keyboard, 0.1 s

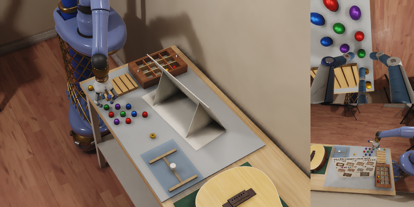R -244 1375 1287, 0 100 0, -99 0 11, 44, tips 0 -30 147, 26 15 147, -26 15 147. Base. Camera 1441, 0 73 68, 100 0 0

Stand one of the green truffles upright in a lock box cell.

> d1 f9 x12
